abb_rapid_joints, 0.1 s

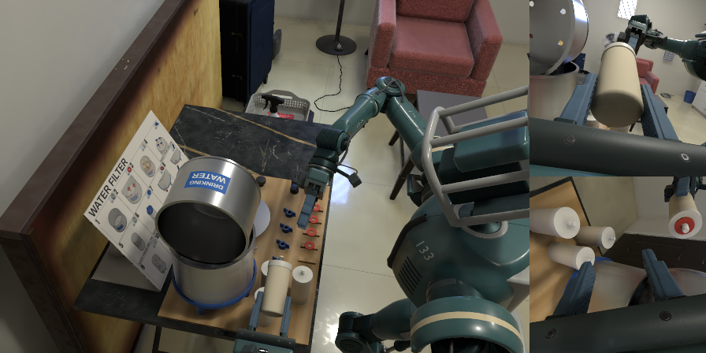R joints 99 65 -90 133 -69 39 -112, 365 -66 994, 18 80 -57, 1 58 81, 54. L joints 54 73 -69 110 5 57 -109, 393 158 998, 1 -98 19, -100 -1 -1, 46. Torso joints 295. Base. Camera 333 682 1836, 12 -72 -69, -98 -20 3
T_ROB_R: MoveAbsJ [99.4,65.1,-90.4,132.6,-69.0,39.5,-112.0], vmax, fine, tool0;
T_ROB_R: g_MoveTo 53.9;
T_ROB_L: MoveAbsJ [53.7,73.1,-68.6,109.9,5.4,57.1,-109.0], vmax, fine, tool0;
T_ROB_L: g_MoveTo 46.3;
Set_torso [294.9];
Set_base [0.0,0.0,0.0];

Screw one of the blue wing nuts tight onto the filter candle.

T_ROB_R: MoveAbsJ [100.9,67.0,-93.1,129.2,-69.1,50.8,-117.3], vmax, fine, tool0;
T_ROB_R: g_MoveTo 50.9;
T_ROB_L: MoveAbsJ [58.2,68.8,-68.7,102.3,2.8,59.2,-103.4], vmax, fine, tool0;
T_ROB_L: g_MoveTo 36.4;
Set_base [0.0,-0.1,0.0];
